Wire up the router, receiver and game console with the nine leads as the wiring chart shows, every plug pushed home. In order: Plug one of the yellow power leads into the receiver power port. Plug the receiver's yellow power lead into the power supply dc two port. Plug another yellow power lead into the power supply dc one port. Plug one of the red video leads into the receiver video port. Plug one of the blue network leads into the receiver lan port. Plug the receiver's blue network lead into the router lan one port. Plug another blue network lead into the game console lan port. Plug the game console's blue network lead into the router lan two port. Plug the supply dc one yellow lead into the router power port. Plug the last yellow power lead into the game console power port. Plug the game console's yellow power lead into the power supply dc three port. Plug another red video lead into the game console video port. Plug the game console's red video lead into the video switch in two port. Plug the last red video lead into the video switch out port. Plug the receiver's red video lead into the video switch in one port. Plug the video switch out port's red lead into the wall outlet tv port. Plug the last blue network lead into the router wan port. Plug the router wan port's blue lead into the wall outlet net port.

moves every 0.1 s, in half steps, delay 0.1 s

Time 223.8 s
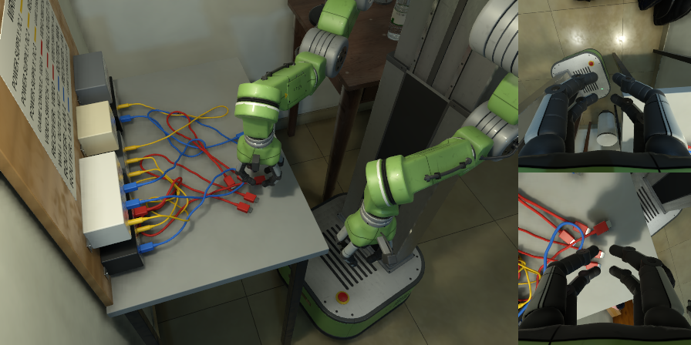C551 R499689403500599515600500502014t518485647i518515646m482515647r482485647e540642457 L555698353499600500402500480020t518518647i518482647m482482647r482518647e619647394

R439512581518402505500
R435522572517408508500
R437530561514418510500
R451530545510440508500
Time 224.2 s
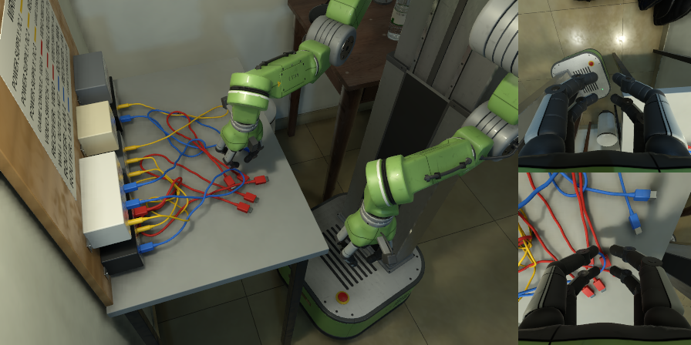C551 R485693419483596520576500565015t518485647i518515646m482515647r482485647e545642464 L555698353499600500402500480020t518518647i518482647m482482647r482518647e619647394

R467524527507462507500
R482512512503480505500
R495504503
hold
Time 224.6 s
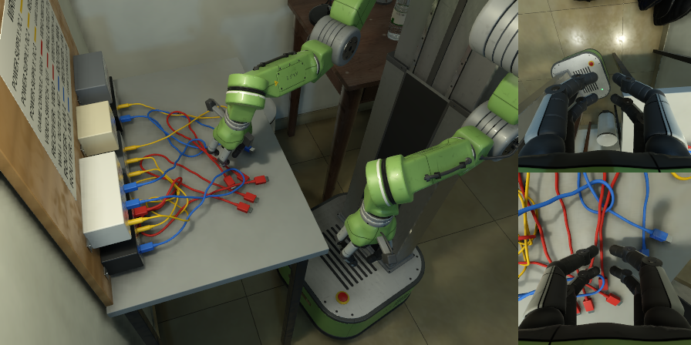C551 R480696423477595519563500577015t518485647i518515646m482515647r482485647e547644466 L555698353499600500402500480020t518518647i518482647m482482647r482518647e619647394

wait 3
R500500500
hold
R500500500
hold
hold
R500508500
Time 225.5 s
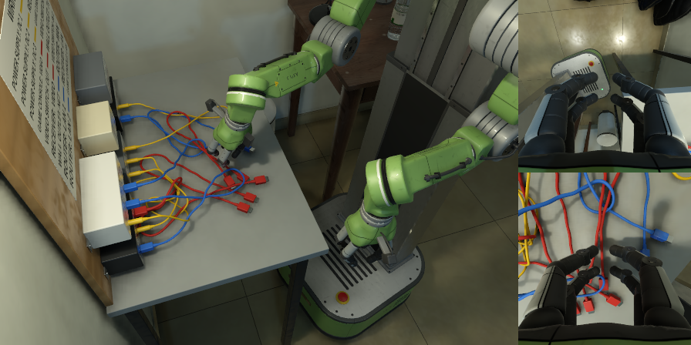C551 R480697422476595520563500577015t518485647i518515646m482515647r482485647e547644466 L555698353499600500402500480020t518518647i518482647m482482647r482518647e619647394

R497516499
R497526499
R496532498
R497532499
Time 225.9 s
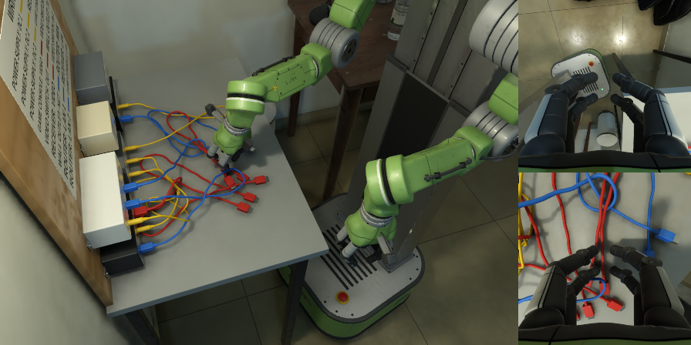C551 R480701422477595520563500577015t518485647i518515646m482515647r482485647e547645466 L555698353499600500402500480020t518518647i518482647m482482647r482518647e619647394

R500528500
R500520500
R501512502
hold
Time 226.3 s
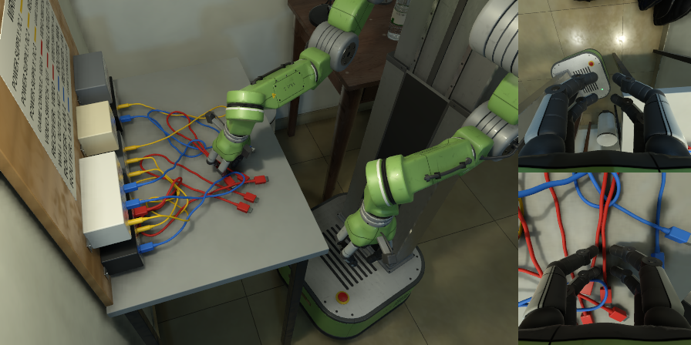C551 R479706422476595519563500577015t518485647i518515646m482516646r482485646e547647466 L555698353499600500402499480020t518518647i518482647m482482647r482518647e619647394

hold
hold
Rt500505500i500496500m500496500r500504500
hold
Rt500505500i500495500
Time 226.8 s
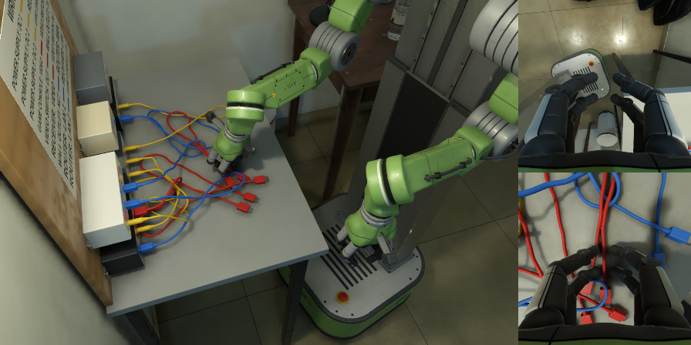C551 R479706422476595519563500577010t518487647i518514646m482515646r482486646e547647466 L555698353499600500402499480020t518518647i518482647m482482647r482518647e619647394

Rt500505500i500495500m500496500r500504500
Rt500505500i500495500m500496500r500504500
Rt500505500i500495500r500504500
Rt500505500i500495500m500496500r500504500
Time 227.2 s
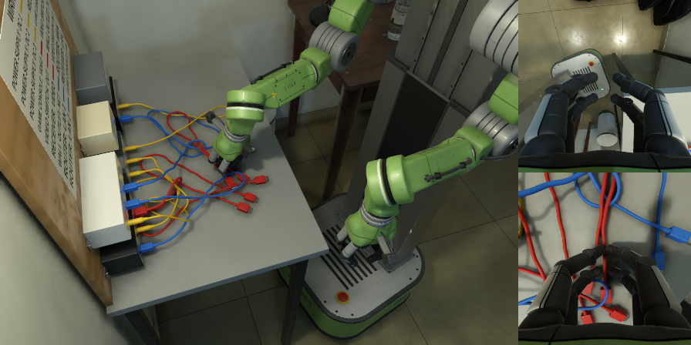C551 R479706422476595519563500577000t518494647i518508647m482511646r482489646e547647466 L555698353499600500402499480020t518518647i518482647m482482647r482518647e619647394

Rt500506500i500494500m500496501r500504501
R502506506501498502500i500493499r500504500
R502502513503492501500i500492499m500495500r500505500
R506500523502476499500m500494500r500506500
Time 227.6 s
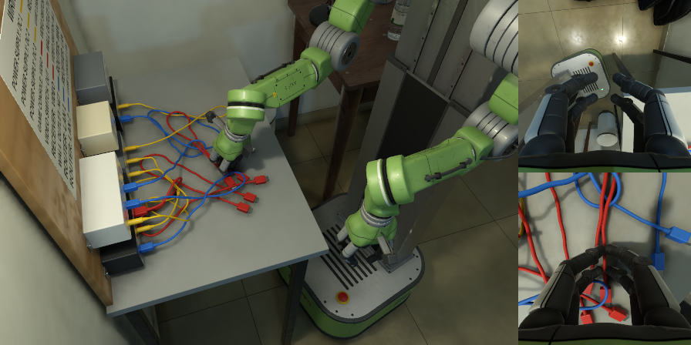C551 R479706422475595519562501578000t518495649i518507649m482508647r482490647e547647466 L555698353499600500402499480020t518518647i518482647m482482647r482518647e619647394

R515500531500458500500m500493499r500507499
R523500531501454502500m500492499r500508499
R525502524503460501500t500510495i500486494m500489495r500511495
R519504514502472499500t500524486i500467479m500470481r500532481
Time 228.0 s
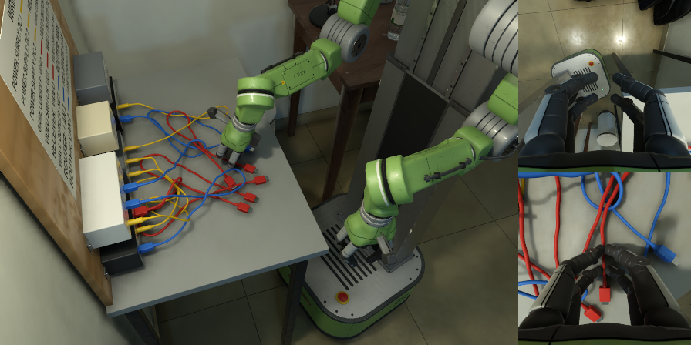C551 R482705427471595512539501592000t518495649i518507649m482507649r482490649e554646473 L555698353499600500402500480020t518518647i518482647m482482647r482518647e619647394

Rt500537473i500450457m500453460r500549460
Rt501544461i500443437m500446441r500556441
Rt501543461m500446441
Rm500448443
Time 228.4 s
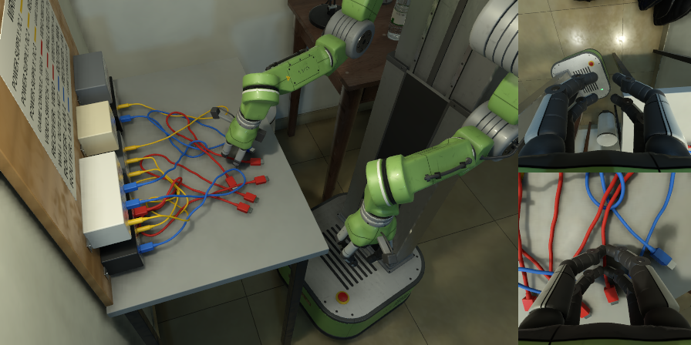C551 R484706428471595509530500595000t518498647i518506649m482504647r482493647e558645476 L555698353499600500402500480020t518518647i518482647m482482647r482518647e619647394

Rt500542463i500443437r500553444
Rt500541464
Rt500537469i500446445m500451450r500550451
Rt500519486i500464473m500469476r500532476e501510502
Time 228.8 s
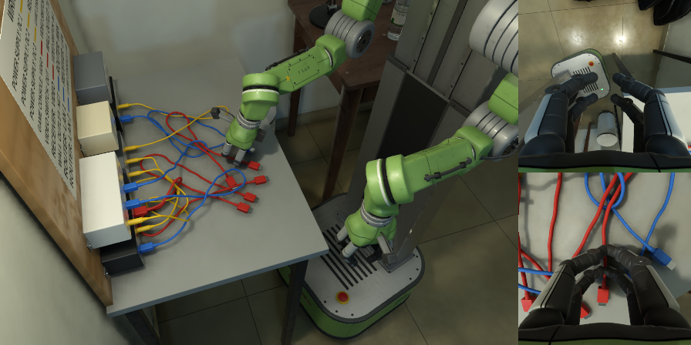C551 R484706428471595509531500595000t518499646i518507649m482504647r482493647e558645476 L555698353499600500402499480020t518518647i518482647m482482647r482518647e619647394

Rt500494498i500497494m500500496r500502496
Rt500485500i500511498m500513500r500489500
Rm500515501r500487501
Rm500514501r500486502
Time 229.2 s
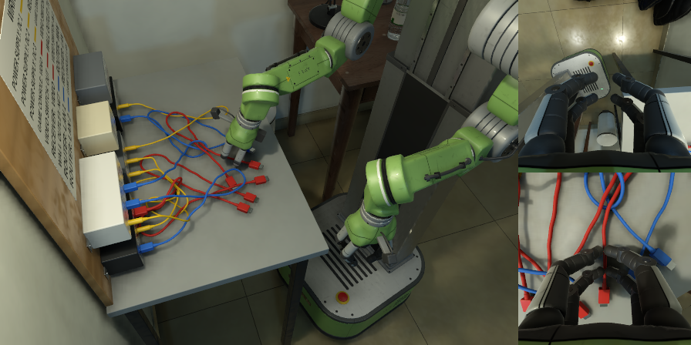C551 R484706429471595510531500595006t518488646i518510646m482511646r482489646e558646476 L555698353499600500402499480020t518518647i518482647m482482647r482518647e619648394

Rm500505501r500495501
Rr500499500
Ri500501500m500498500
Rr500501500
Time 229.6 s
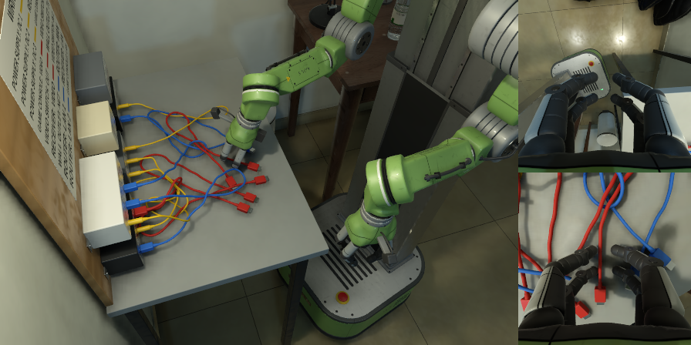C551 R484706428471595510530500595018t518483646i518517647m482519647r482481647e558646476 L555698353499600500402499480020t518518647i518482647m482482647r482518647e619648393

Rm500498499
R500498500
R500496500499500498500r500501500
R498490501497500492500
